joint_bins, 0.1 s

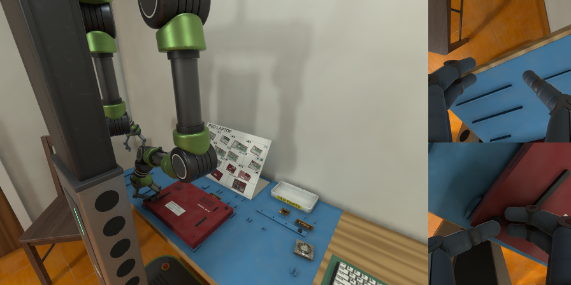R joints -83 -12 90 25 -62 119, 99 76 35, 16 -14 -98, 69 -69 21, 6, tips 0 -8 122, 12 15 131, -12 15 131. L joints 68 -7 95 39 -94 83, 266 495 107, 0 1 -100, 86 -50 0, 61, tips 0 39 146, 12 -38 147, -12 -38 147. Torso joints 814. Base. Camera -245 -626 652, 68 61 -41, 67 -74 0

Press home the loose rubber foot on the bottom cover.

128 127 134 127 124 130 48 128 126 129 128 128 128 128 128 128 128 128 128 128 128 128 122 128 128 128 128 128 128 128 128 128 128 128 128 128
